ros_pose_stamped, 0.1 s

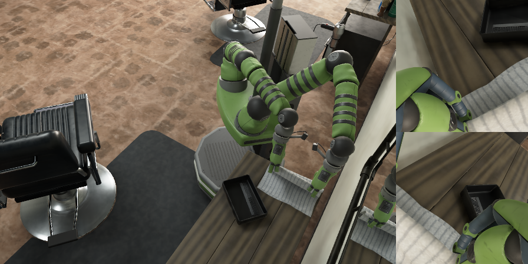R 67 524 917, -14 -18 -97, 59 78 -23, 0, tips 14 34 146, 23 46 144, 6 47 144. L -61 653 916, -23 -24 -94, -67 -67 33, 0, tips 14 -34 146, 24 -46 144, 6 -48 143. Camera 567 1235 2048, -14 -64 -75, -98 19 2
right_pose: {position: {x: 0.0667, y: 0.5242, z: 0.9170}, orientation: {x: -0.316, y: -0.942, z: 0.109, w: 0.036}}
right_gripper: {position: 0.0000}
right_thumb: {thumb_x: 0.0138, thumb_y: 0.0338, thumb_z: 0.1460}
right_index: {index_x: 0.0233, index_y: 0.0458, index_z: 0.1439}
right_middle: {middle_x: 0.0055, middle_y: 0.0473, middle_z: 0.1438}
left_pose: {position: {x: -0.0610, y: 0.6533, z: 0.9162}, orientation: {x: 0.911, y: -0.378, z: -0.063, w: 0.156}}
left_gripper: {position: 0.0000}
left_thumb: {thumb_x: 0.0142, thumb_y: -0.0339, thumb_z: 0.1463}
left_index: {index_x: 0.0239, index_y: -0.0464, index_z: 0.1441}
left_middle: {middle_x: 0.0055, middle_y: -0.0476, middle_z: 0.1433}

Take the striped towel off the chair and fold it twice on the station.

right_pose: {position: {x: 0.0831, y: 0.5400, z: 0.8935}, orientation: {x: -0.288, y: -0.952, z: 0.096, w: 0.034}}
right_thumb: {thumb_x: 0.0153, thumb_y: 0.0473, thumb_z: 0.1450}
right_index: {index_x: 0.0212, index_y: 0.0372, index_z: 0.1397}
right_middle: {middle_x: 0.0059, middle_y: 0.0435, middle_z: 0.1417}
left_pose: {position: {x: -0.0454, y: 0.6691, z: 0.8927}, orientation: {x: 0.909, y: -0.372, z: -0.072, w: 0.173}}
left_gripper: {position: 0.0001}
left_thumb: {thumb_x: 0.0157, thumb_y: -0.0463, thumb_z: 0.1453}
left_index: {index_x: 0.0211, index_y: -0.0380, index_z: 0.1402}
left_middle: {middle_x: 0.0054, middle_y: -0.0438, middle_z: 0.1416}
